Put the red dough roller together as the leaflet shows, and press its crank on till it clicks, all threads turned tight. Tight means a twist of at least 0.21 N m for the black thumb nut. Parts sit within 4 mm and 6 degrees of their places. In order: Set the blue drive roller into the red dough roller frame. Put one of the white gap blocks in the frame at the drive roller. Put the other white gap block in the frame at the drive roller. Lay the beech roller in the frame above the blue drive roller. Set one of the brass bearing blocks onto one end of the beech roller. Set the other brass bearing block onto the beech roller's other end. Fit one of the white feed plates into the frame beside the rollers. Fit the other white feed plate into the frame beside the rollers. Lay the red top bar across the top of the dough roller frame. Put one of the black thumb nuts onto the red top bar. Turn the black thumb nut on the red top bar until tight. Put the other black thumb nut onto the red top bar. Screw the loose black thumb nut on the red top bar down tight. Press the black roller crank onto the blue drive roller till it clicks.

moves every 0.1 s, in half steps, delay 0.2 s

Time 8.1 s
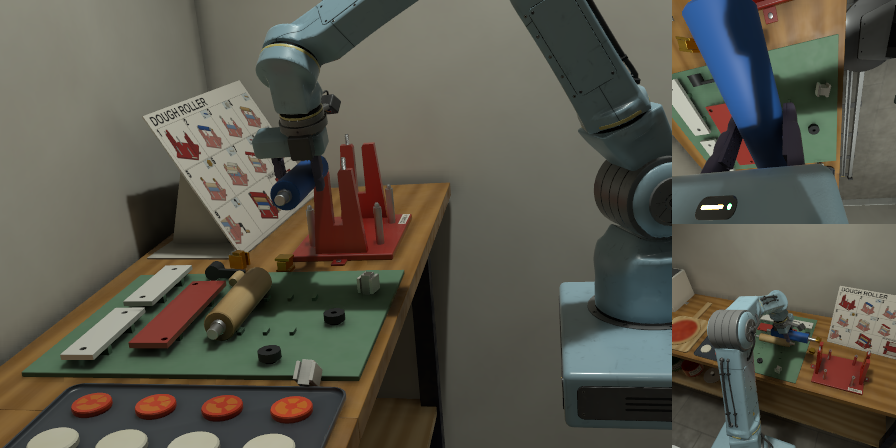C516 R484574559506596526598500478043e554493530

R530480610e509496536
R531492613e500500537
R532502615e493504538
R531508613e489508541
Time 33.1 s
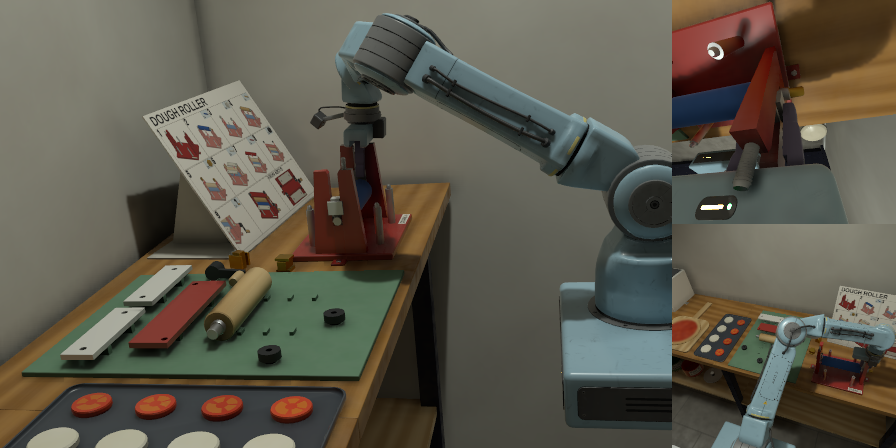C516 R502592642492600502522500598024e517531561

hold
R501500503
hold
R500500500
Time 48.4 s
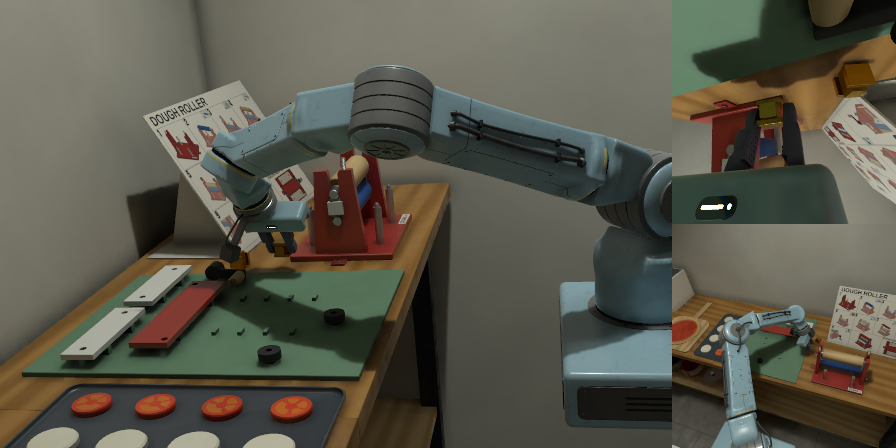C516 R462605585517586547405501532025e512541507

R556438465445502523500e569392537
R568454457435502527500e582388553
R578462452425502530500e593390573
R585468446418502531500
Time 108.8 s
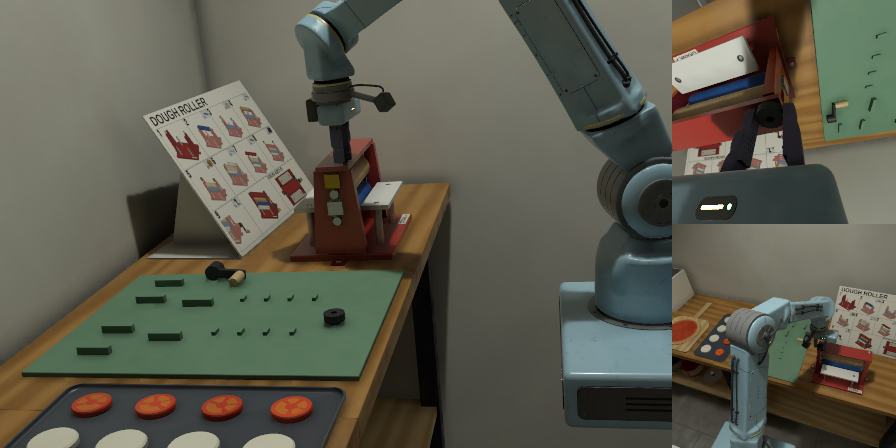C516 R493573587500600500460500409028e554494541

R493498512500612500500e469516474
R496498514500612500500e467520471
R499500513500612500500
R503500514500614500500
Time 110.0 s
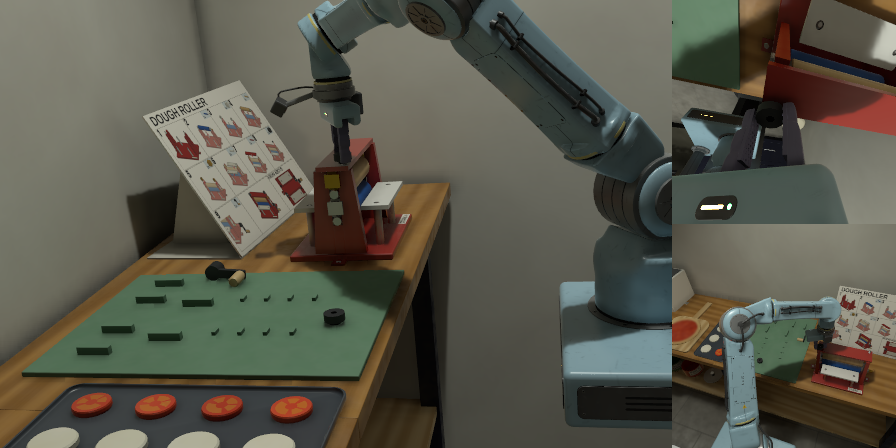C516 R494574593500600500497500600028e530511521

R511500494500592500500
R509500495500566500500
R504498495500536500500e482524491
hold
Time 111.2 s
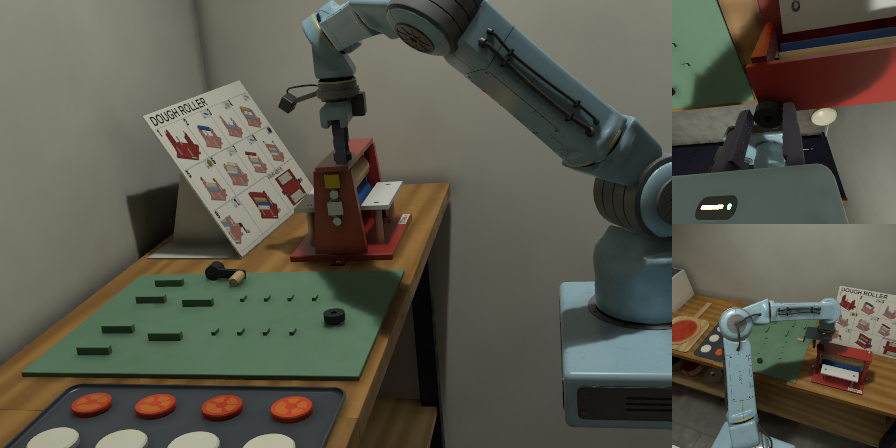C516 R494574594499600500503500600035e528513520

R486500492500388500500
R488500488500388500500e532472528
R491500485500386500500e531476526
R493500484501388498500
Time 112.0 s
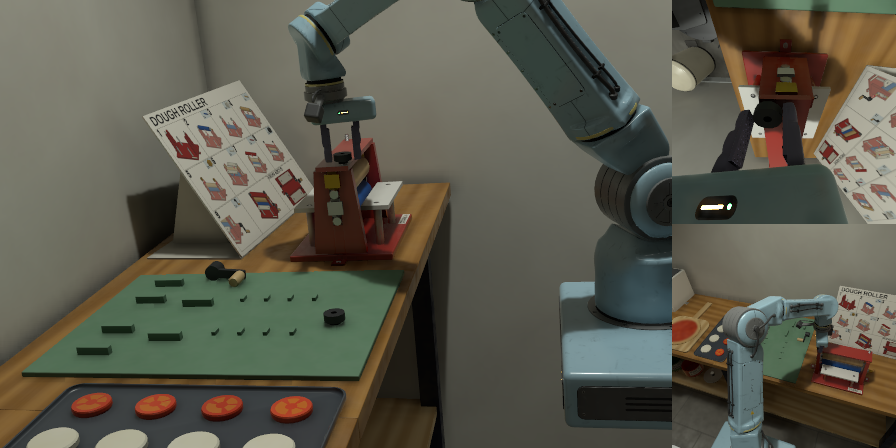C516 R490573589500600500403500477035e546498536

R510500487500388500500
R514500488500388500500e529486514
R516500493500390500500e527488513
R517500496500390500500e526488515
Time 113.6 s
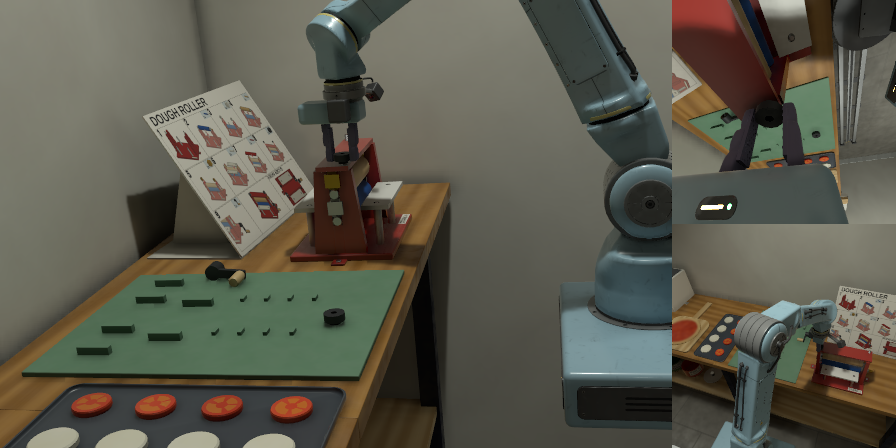C516 R497573588500600501591501460029e561491549

R490500492500604500500
R490500494500604500500
R488500497500604500500
R489500500500606500500
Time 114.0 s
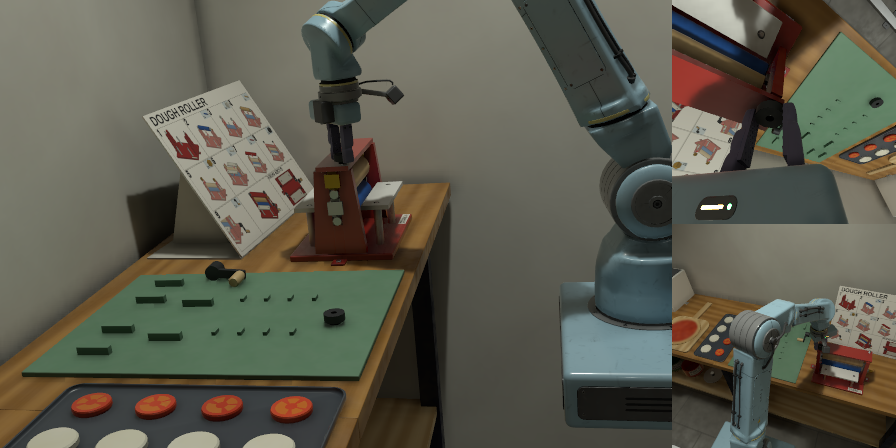C516 R495574586500600501531501405028e558492544

R488500502500610500500
R490500504500612500500
R491500507500614500500
R492500508500614500500e469516474
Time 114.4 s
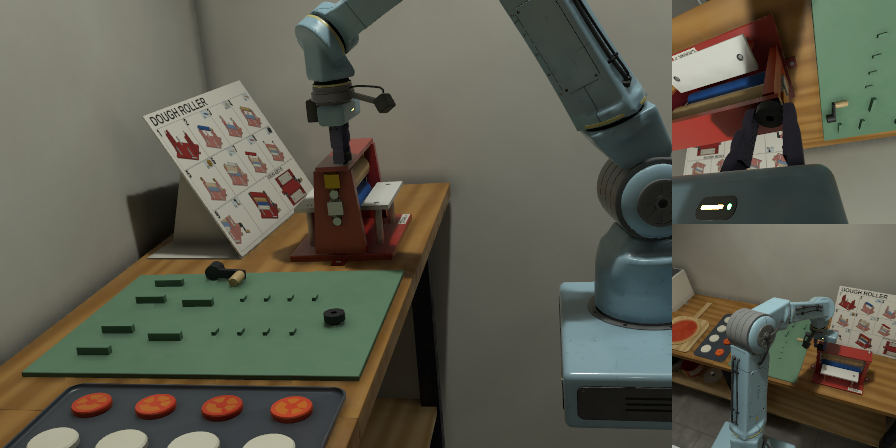C516 R492574587500600501451501413028e553494540

R494500510500612500500e468518472
R497500512500614500500e468518474
R500500511500614500500e469518474
R502500512500614500500e468520474
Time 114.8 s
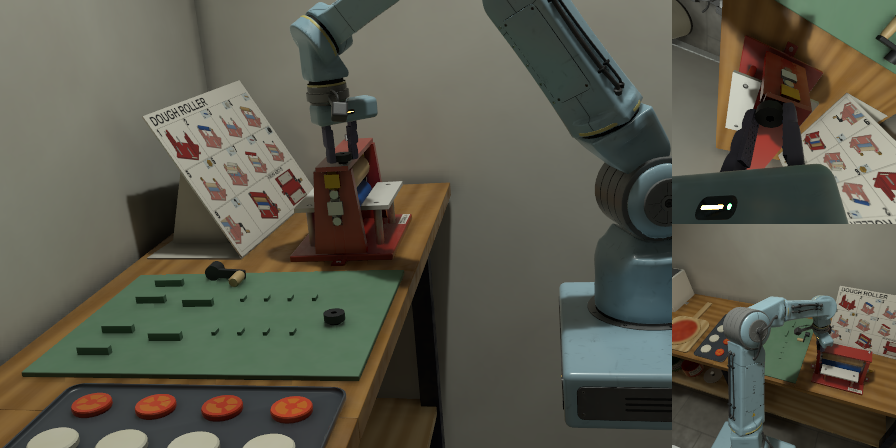C516 R490574589500600501405500470028e548497536

R504500510499612502500e468522472
R507500509499612502500e467526469
R510500508500614500500
R511500505500612500500
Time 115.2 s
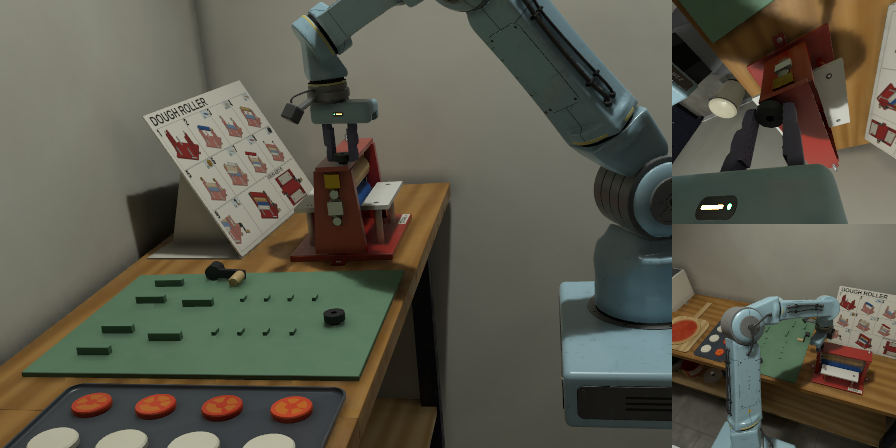C516 R491574592500600500422500563028e539503529

R512500503500612500500
R513500501500612500500
R514500497500614500500e455548462
R512500496500610500500e455554462
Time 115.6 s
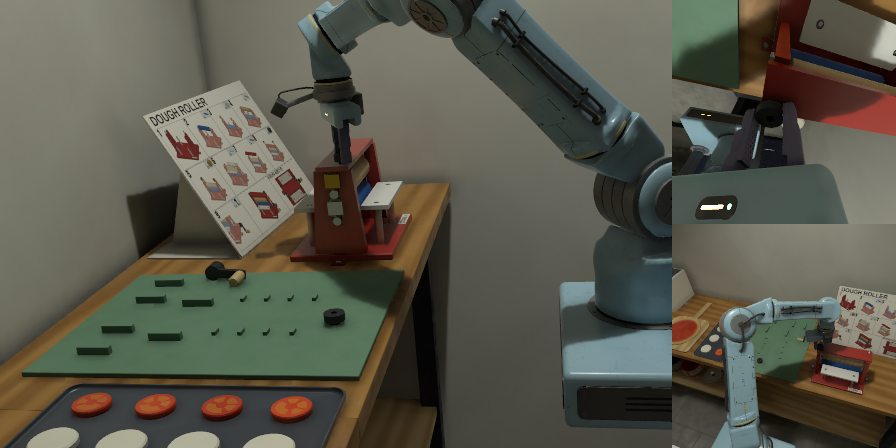C516 R494574593500600500487500599028e533508523

R509500495500590500500
R507500494500564500500
R503500497500536500500
hold
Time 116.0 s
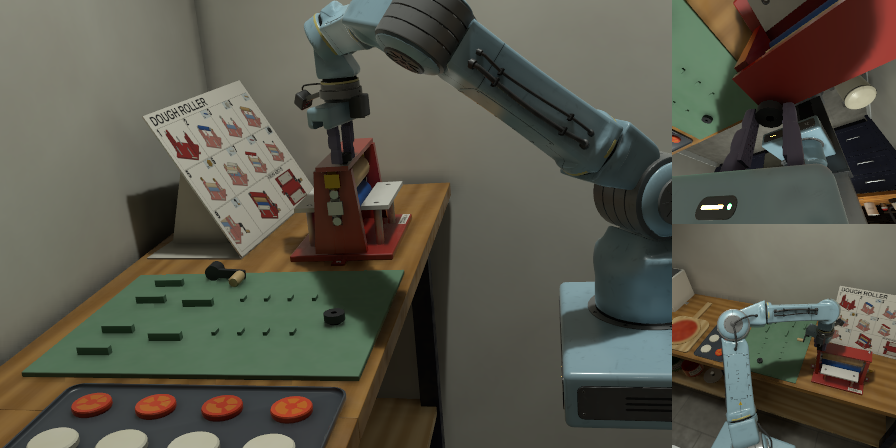C516 R496574593500600500557500582028e524519516

hold
R498500504500476500510
R495500507500448500507
R492500508500420500500
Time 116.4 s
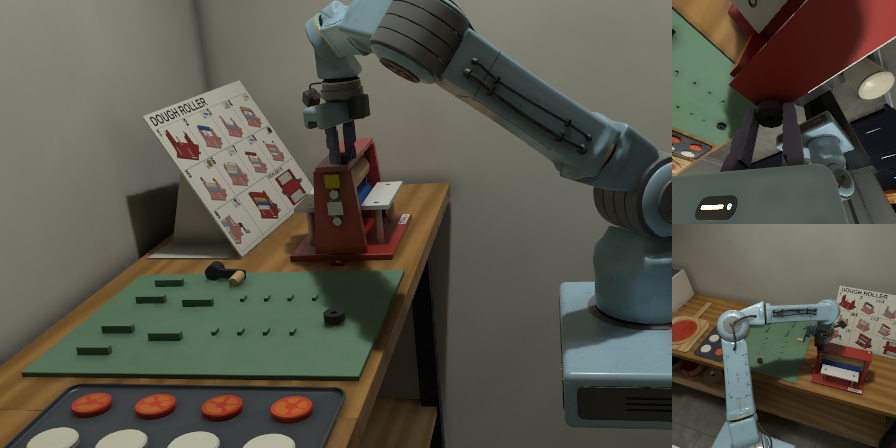C516 R496574593500600500560500580029e523520516

R489500506500398500500
R486498503500390500500
R483498499500388500500
R484500496500388500500
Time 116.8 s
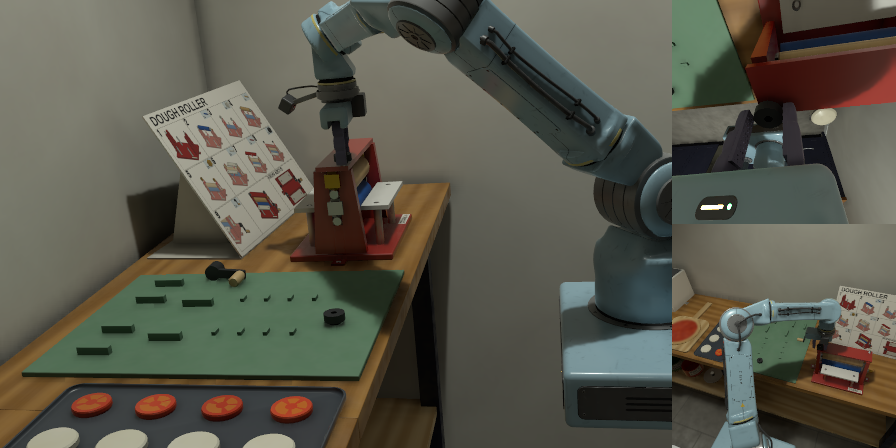C516 R494574594500600500493500600035e531510522

R486500492500388500500e533470531
R488498488500388500500e532474528
R491500485500386500500e533474529
R495500485500388500500e534474527
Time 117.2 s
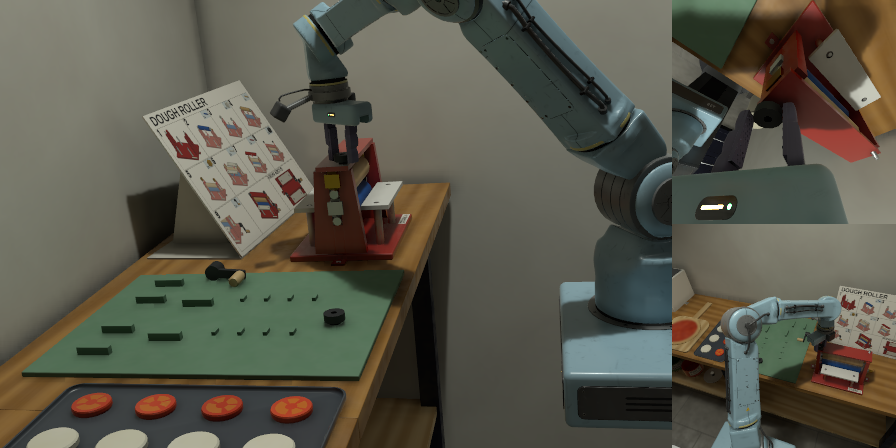C516 R491574593500600500426500567035e537504528

R498500484500388500500e532478526
R501500483500388500500e531480524
R504500484500388500500e530480521
R506500485500388500500
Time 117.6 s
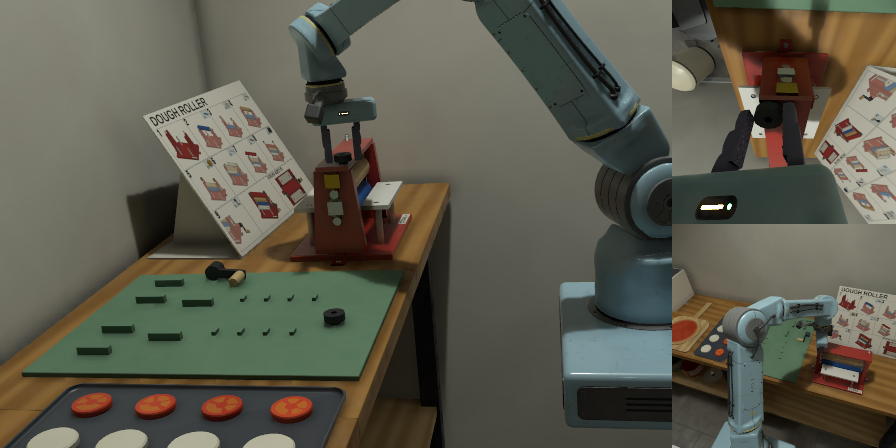C516 R490574589500600500403500477035e546498536

R510500487500388500500
R513500490500388500500
R516498493502388501500
R517500496500390500500
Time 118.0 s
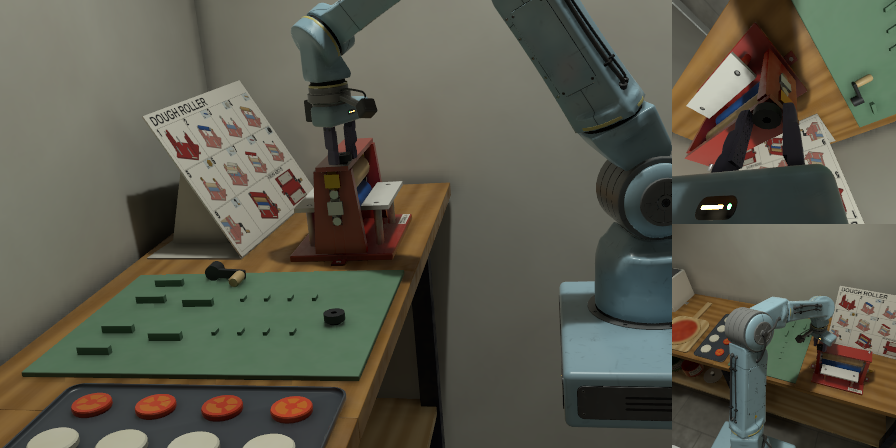C516 R492574586500600500445500416035e551495539

R516500498500392500500
R514500502500394500500
R516500504500396500500
R513500510500400500500e513496510
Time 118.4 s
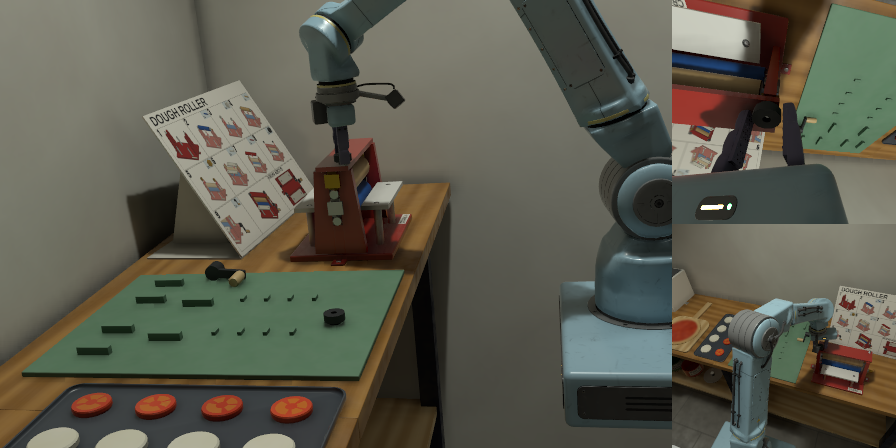C516 R495574585500600501525501403035e557492544

R510500513500402500500
R506500511500410500500
R502500510500426500500
R498500506500460500485
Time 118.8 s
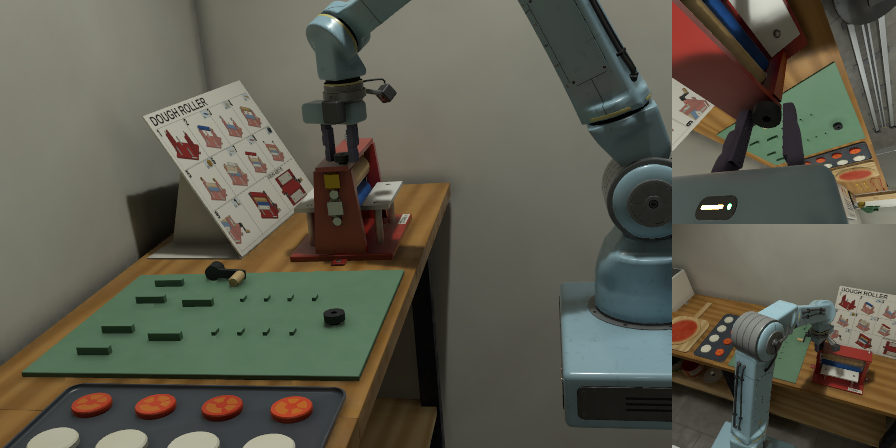C516 R497574587500600501585501447035e561491547

R496500498500512500500
R496500494500554500500
R495500491500582500500
R493500491500598500500
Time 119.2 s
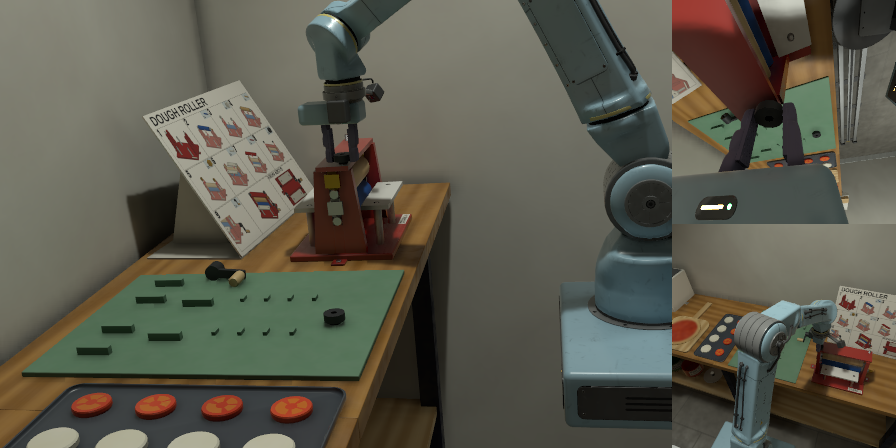C516 R497574588500600501591500459029e561491549

R492500492500602500500
R490500494500606500500
R491500496500606500500
R490500498500608500500e478508476
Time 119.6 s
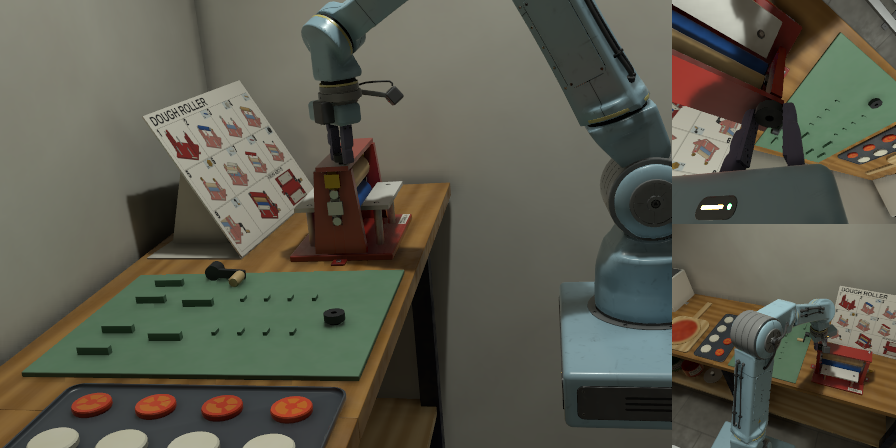C516 R495574586500600501531501405029e558492545

R488500502500610500500
R490500504500612500500
R491500505500614500500
R492500508500614500500
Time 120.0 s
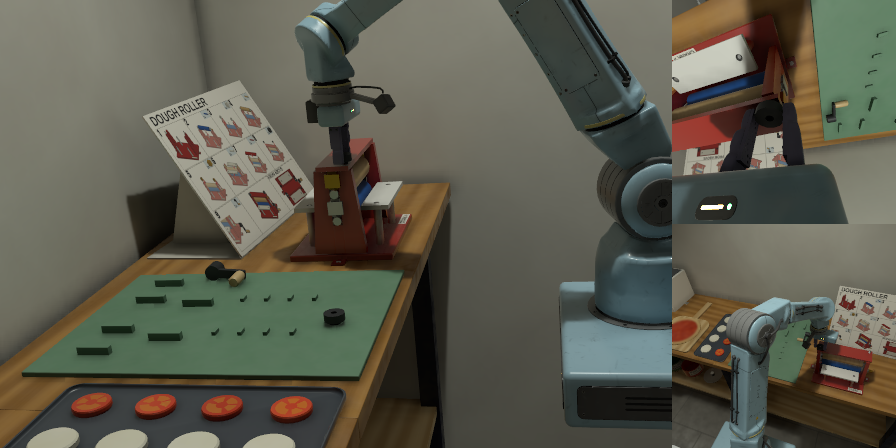C516 R492574587499600501461500408029e554494541

R496500509500612500500
R498500510498612499500e468518474
R500500506498586499500
R501500503500556500500
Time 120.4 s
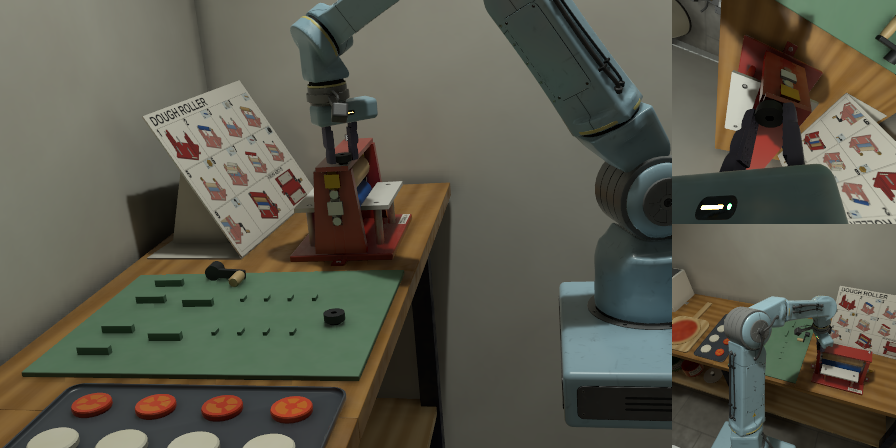C516 R490574589500600501402500480029e546498536

R502500501500540500500
R502500501500538500500
R502500501500538500500
R502500501498542499500
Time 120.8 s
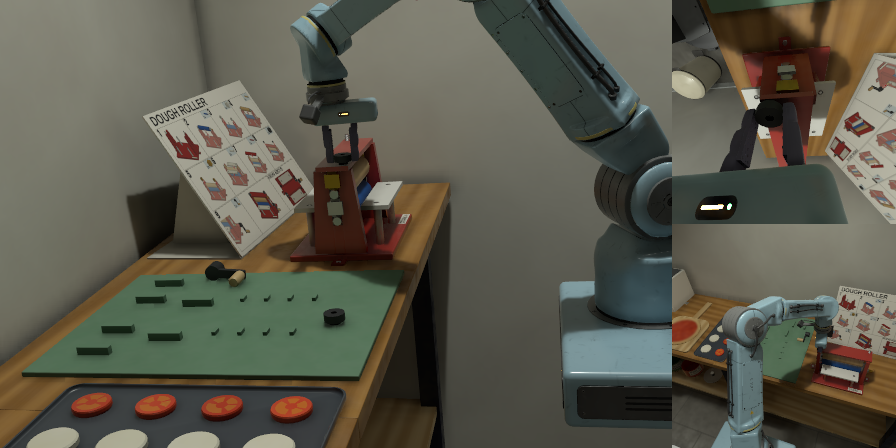C516 R490574591500600501401500513029e544499534

R505500504498568499500
R507500505500596500500
R508500506500610500500e465530464
R511500505499612502500e461534462
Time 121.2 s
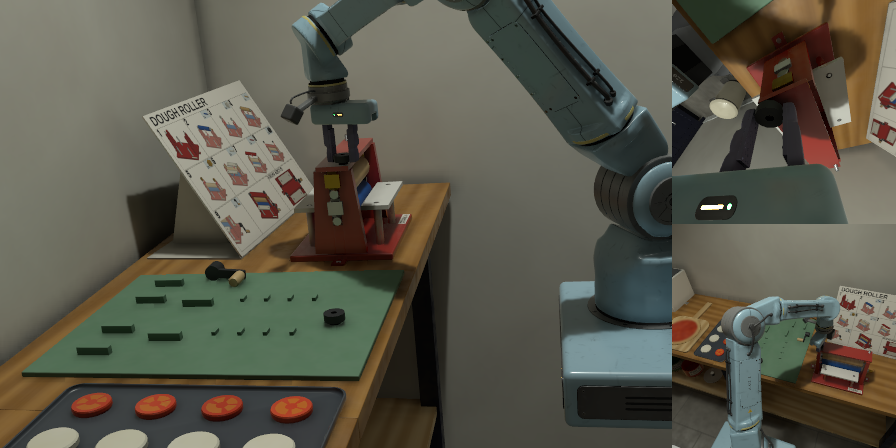C516 R491574592500600501416500554029e541501531

R513500501499614502500e461538462
R513500499500614500500
R512500496500614500500
R511500494500610500500
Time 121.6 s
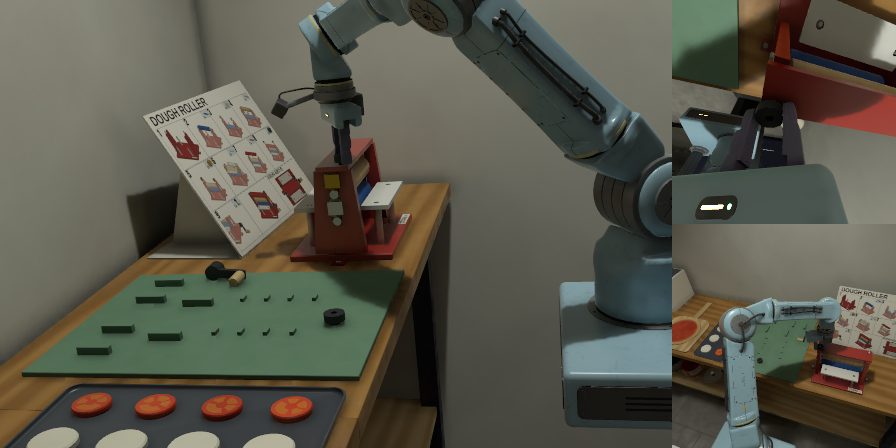C516 R494574593500600500486500599029e533508524

R509500493500592500500
R505500493500566500500
R502500496500536500500
hold
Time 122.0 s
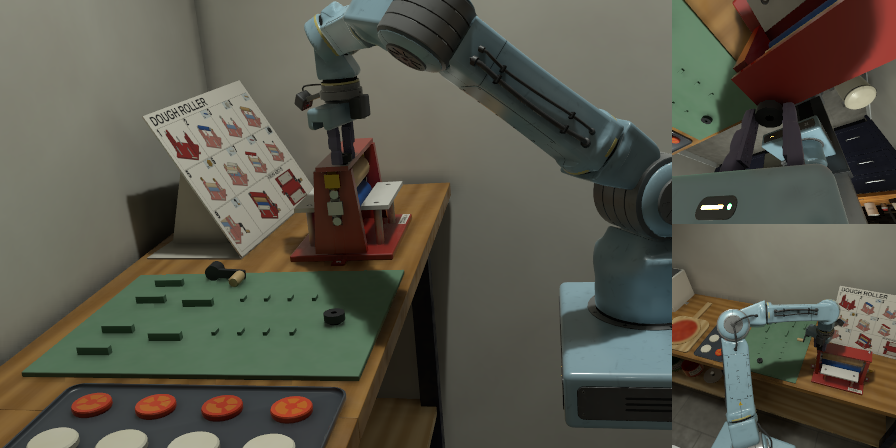C516 R496574593500600500557500582029e525518516

hold
R497500503500476500510
R495500507500448500507
R491500507500418500500
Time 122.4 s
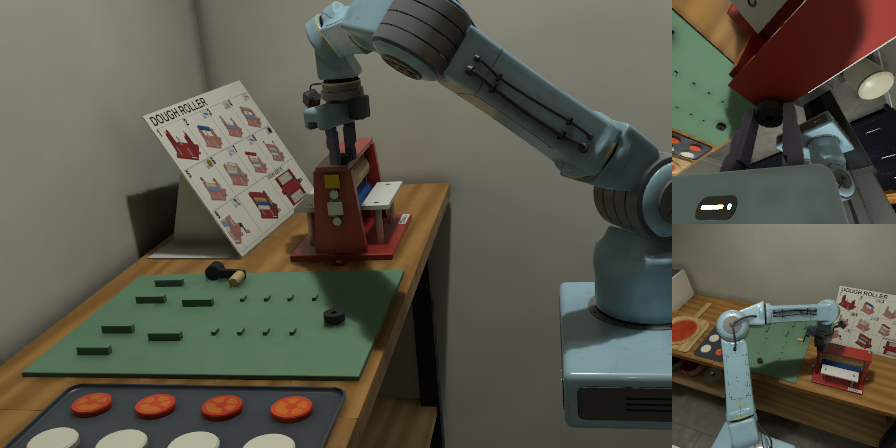C516 R497574593500600500560500580030e524519516

R487500505500396500500
R486498503500388500500
R485498500500388500500e535460536
R483500495500386500500e534466533
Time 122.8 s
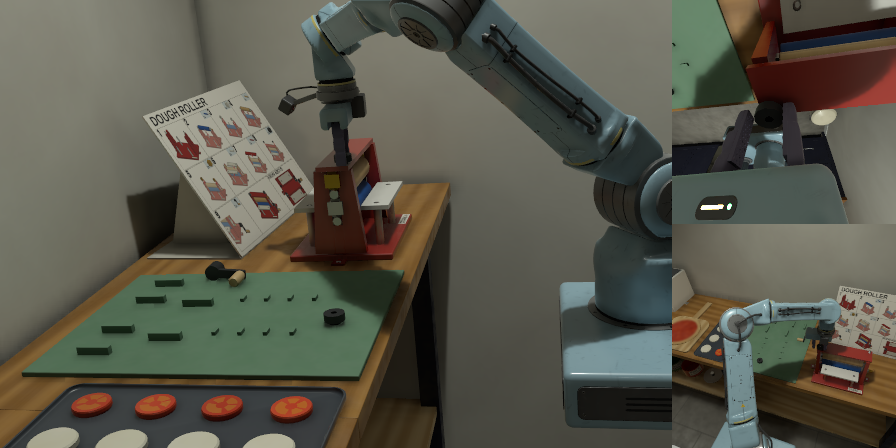C516 R494574594500600500493500600036e532510523

R484500491500388500500e534468533
R489498489500390500500e535472532
R490498487500388500500
R493500484500386500500
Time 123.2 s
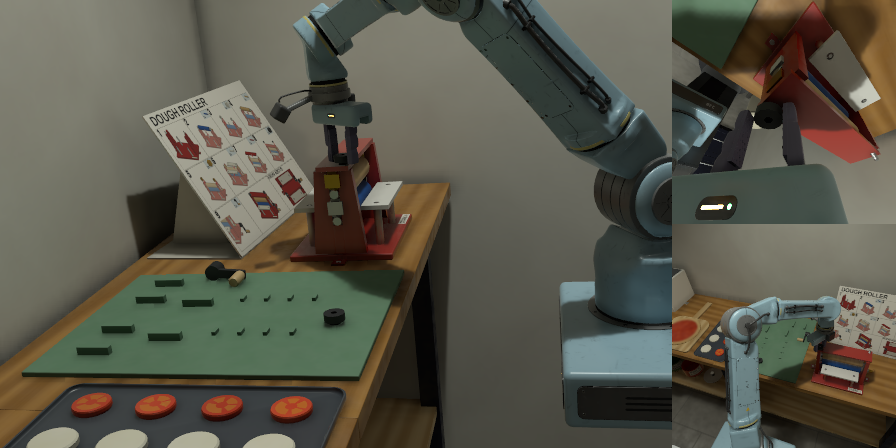C516 R491574592500600500419500559036e539503530

R498500484500388500500
R502500484500388500500
R504500484500388500500
R506500485500388500500
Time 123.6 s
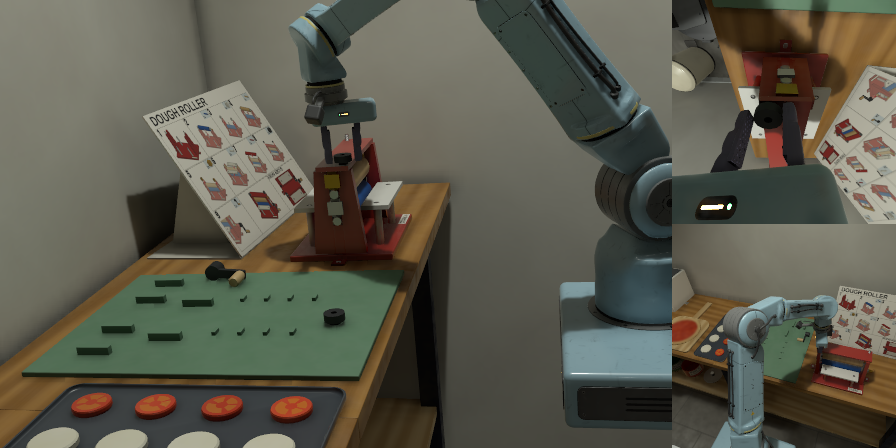C516 R490574589499600500401500487036e545499535

R510500487500388500500e526486515
R514500488500388500500
R515500491500386500500
R516500498500390500500
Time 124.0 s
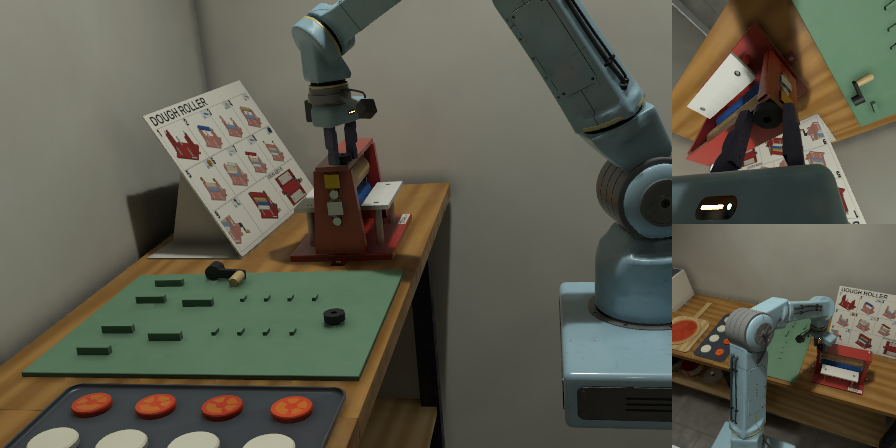C516 R492574586500600500445500416036e552495540

R517500501502392501500
R516500502502396501500
R516500504500398500500
R511500509500398500500
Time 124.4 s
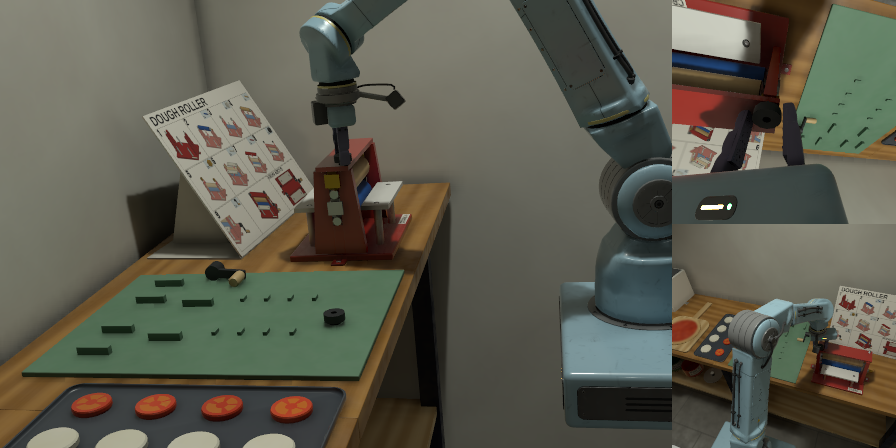C516 R496574586499600501535501406036e559492545

R509500510500400500500
R507500509500410500500
R502500510500428500500e501500507
R499500508500452500484
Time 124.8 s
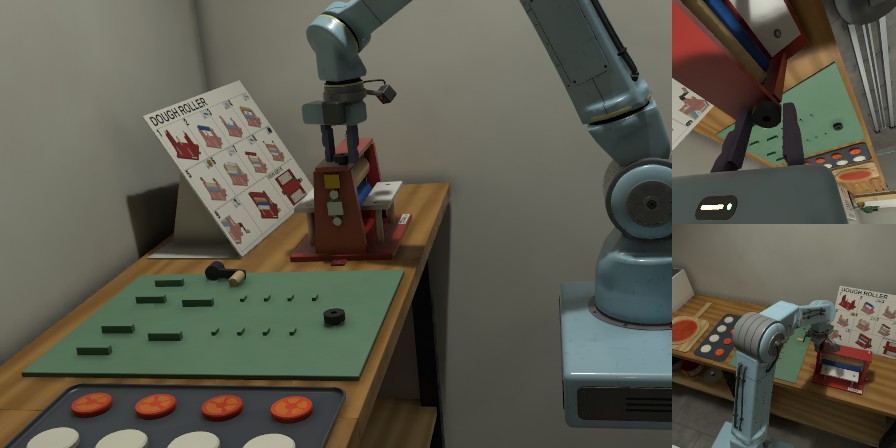C516 R497574587499600501585501448036e561491548

R498500504500476500500
hold
hold
R498500499
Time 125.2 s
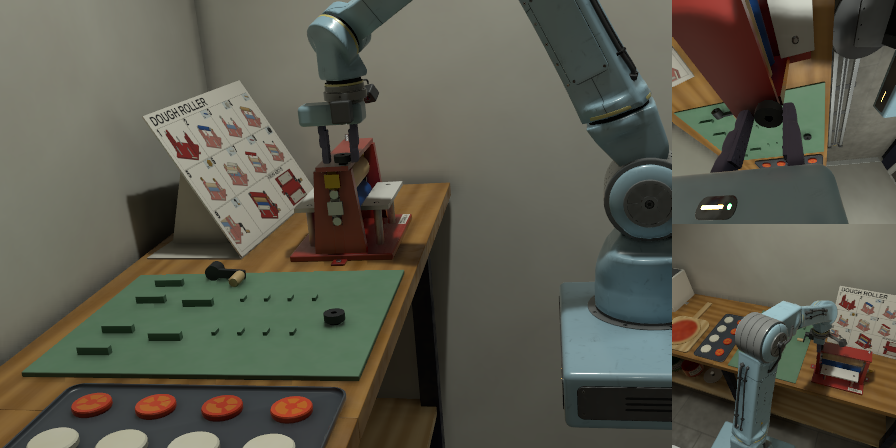C516 R498574589499600501597501476036e561491549

hold
hold
hold
hold
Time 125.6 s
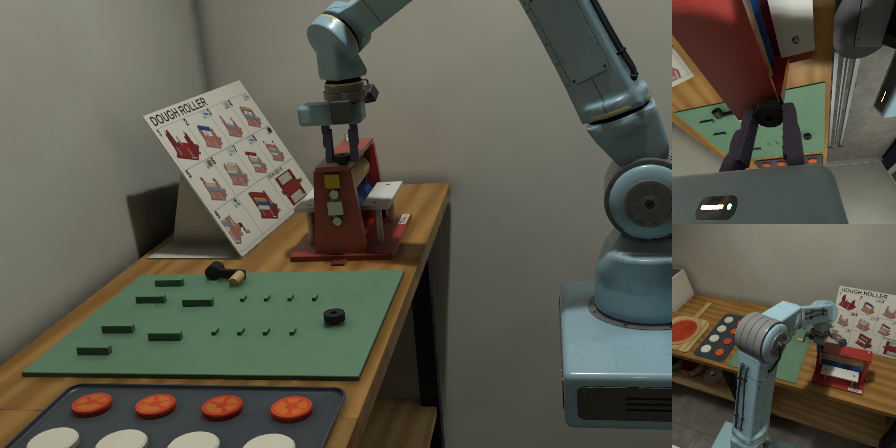C516 R497574589499600501597501476029e561491549

hold
R499500497500526500500
R498500495500552500500
R497500492500574500500
R495500491500592500500
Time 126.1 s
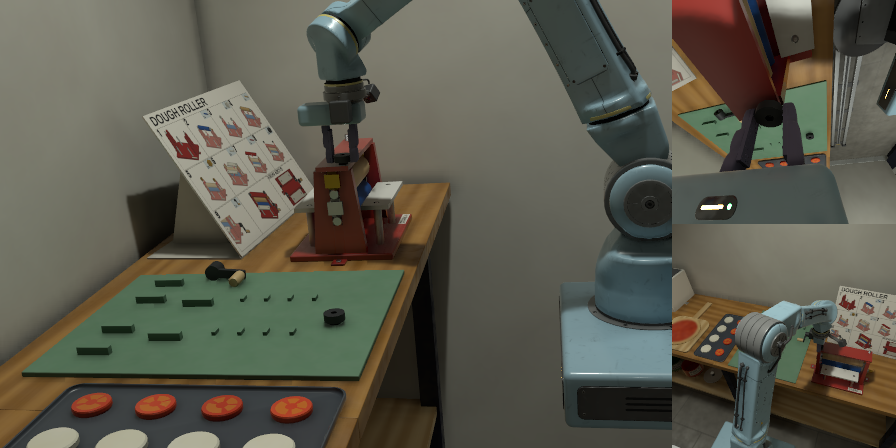C516 R497574588499600501595501468029e561491549

R492500492500602500500
R490500494500606500500
R491500496500606500500
R490500498500606500500
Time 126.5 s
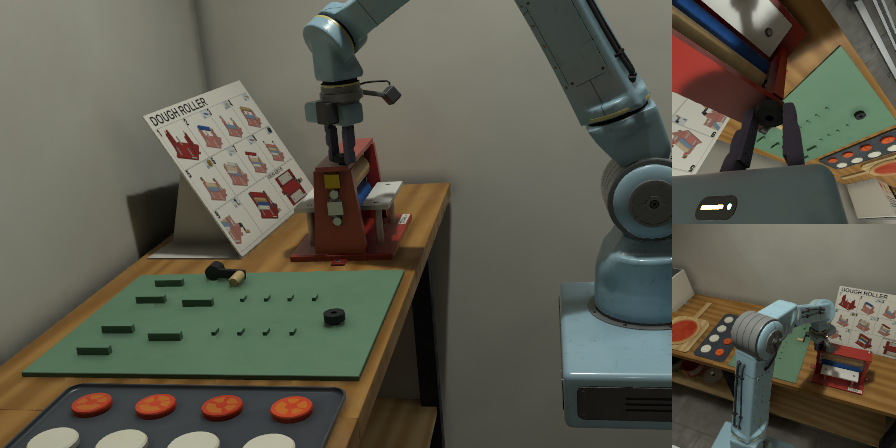C516 R496574587499600501556501417029e559492546

R489500500500608500500e477510477
R490500502500608500500e473510476
R492500503500602500500e476510479
R497500503500574500500
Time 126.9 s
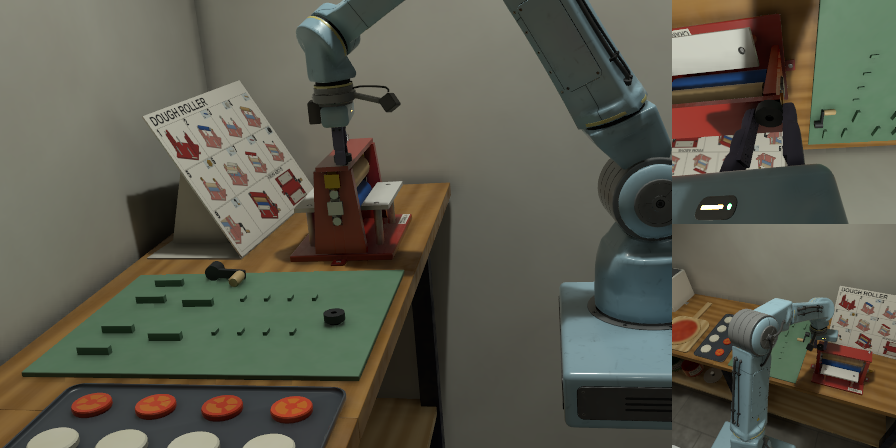C516 R492574587500600501468501405029e553494541

R499500502498550499500
R500500500498540499500
R500500500500538500500
R500500500500538500500
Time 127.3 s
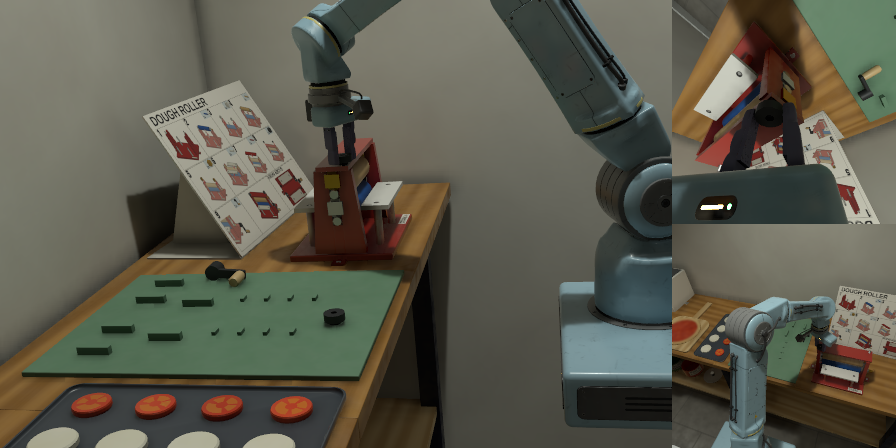C516 R491574588500600501425500433029e550496539

R500500500498538499500
R500500500498538499500
R502500501498540499500
R502500501498540499500
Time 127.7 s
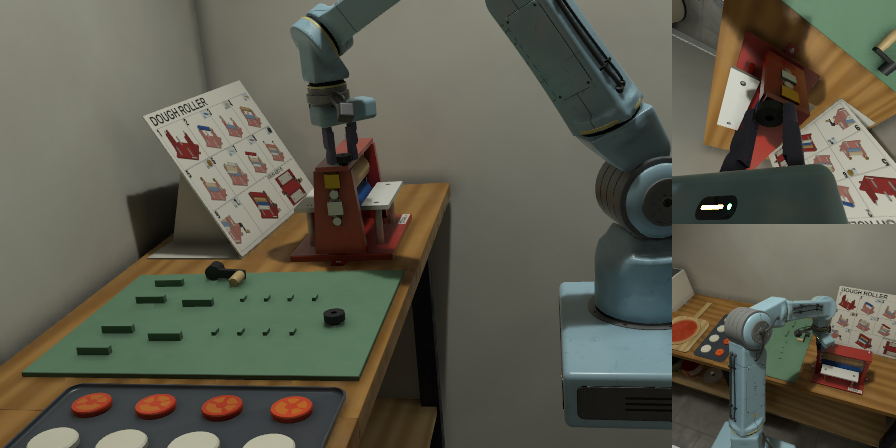C516 R491574589500600501411500454029e549496538

R502500501498538499500
R502500501498538499500
R502500501499546502500
R503500503499574502500e479514478
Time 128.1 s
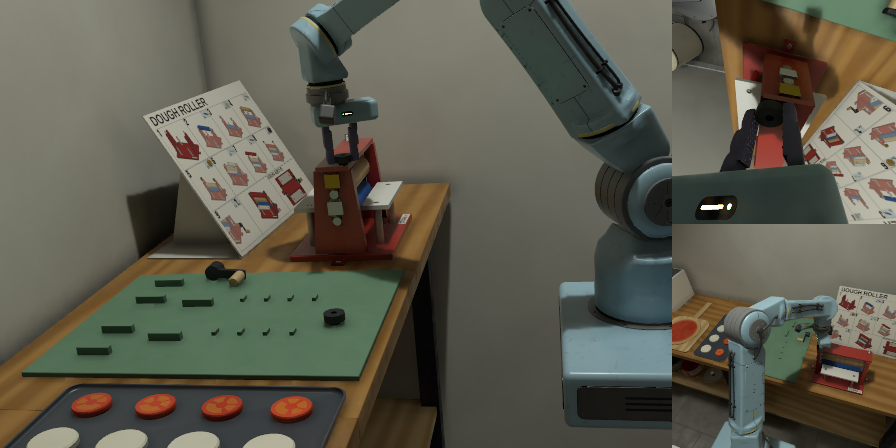C516 R490574590500600501402500482029e546498536

R503500508498602499500
R508500508498616499500
R508500506499616502500
R511500505499616502500e463532463
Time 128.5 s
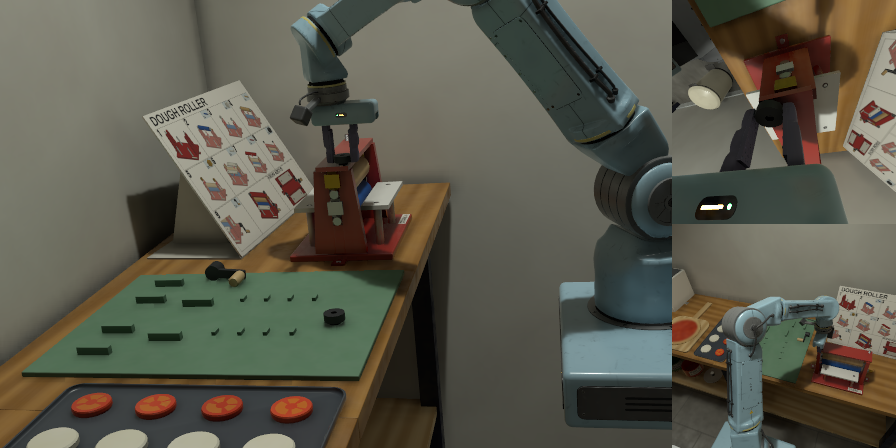C516 R491574592500600501411500546029e540502530

R512500503499610502500
R509500499500584500500
R505500498500558500500
R503500497499548502500
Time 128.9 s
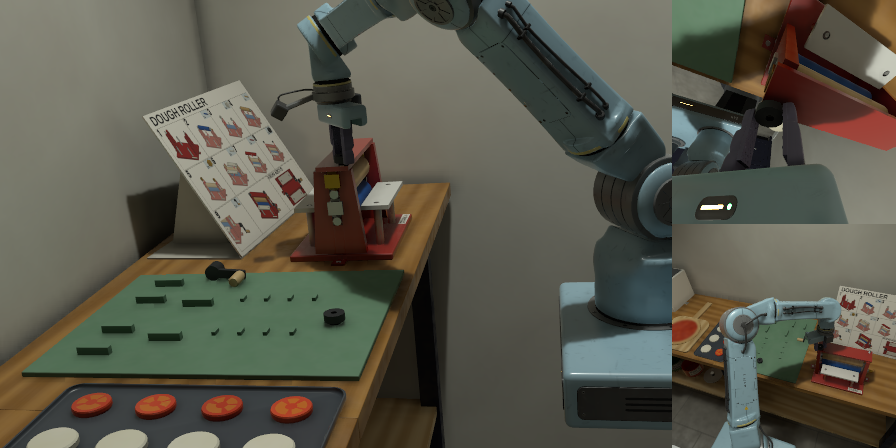C516 R493574593500600500475500597029e533508523

R503500497499546502500
R504500495500546500500
R504500495500542500500
R504500495500530500500
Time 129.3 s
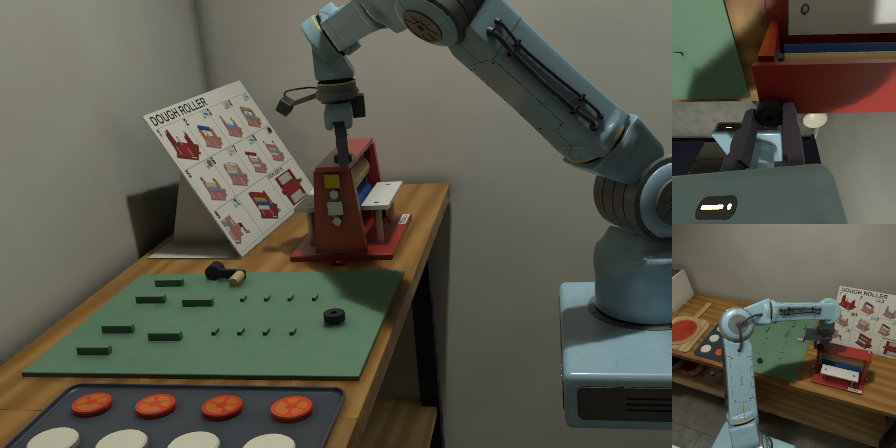C516 R495574593500600500507500600029e530511521

R503500497500522500500
R503500497498518499500
R500500500500498500500
hold
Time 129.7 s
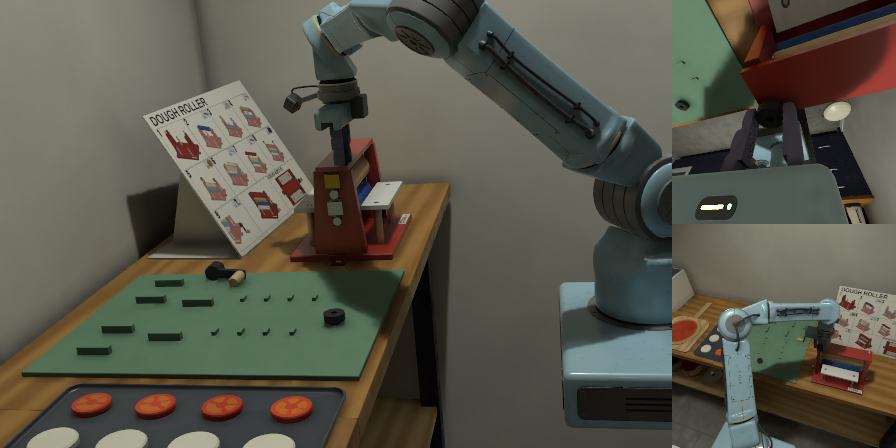C516 R495574593500600501533499595028e527515518

hold
hold
hold
R501500498500506500500
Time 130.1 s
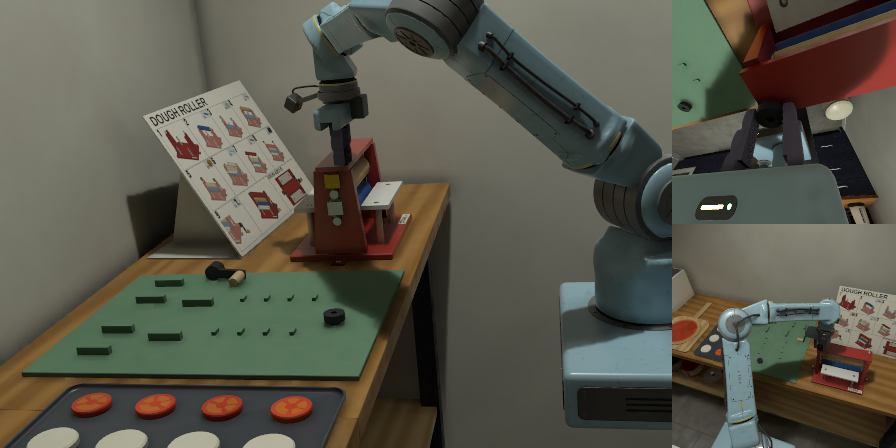C516 R495574593500600501531499595028e528514519

R503500499500514500500
R501500498500514500500
hold
hold
R500500500500502500510
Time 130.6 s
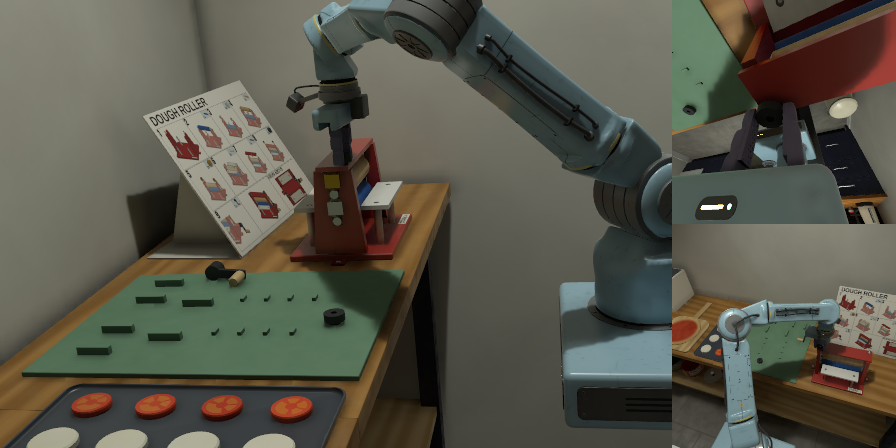C516 R495574593500600501537500593028e527515518

R501500503500502500509
hold
hold
hold
